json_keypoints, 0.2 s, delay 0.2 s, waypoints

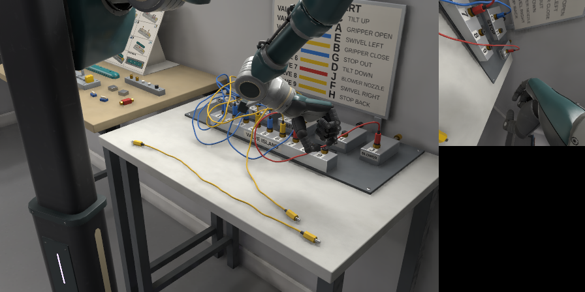R 207 -472 139, -30 -59 -75, 89 -46 1, 11, tips 17 29 106, 18 65 107, 7 43 75, -10 40 66, -21 39 60. Base. Camera -656 -643 600, 79 39 -46, 43 -90 -2
{"arm": {"points": [242.7, -401.5, 229.1, 193.3, -464.6, 138.5, 220.7, -478.9, 138.8], "thumb": [17.4, 28.5, 106.1], "index": [17.7, 65.4, 107.4], "middle": [6.6, 43.3, 74.7], "ring": [-9.7, 40.0, 66.2], "little": [-21.2, 39.1, 59.7]}, "base": [0.0, 0.0, 0.000]}

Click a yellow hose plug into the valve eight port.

{"arm": {"points": [173.2, -368.2, 167.8, 122.3, -432.1, 78.5, 149.5, -446.6, 78.8], "thumb": [17.3, 28.8, 105.6], "index": [17.6, 64.7, 107.5], "middle": [6.6, 43.3, 74.8], "ring": [-9.8, 39.9, 65.7], "little": [-21.2, 39.5, 58.9]}, "base": [-0.1, 0.0, 0.000]}
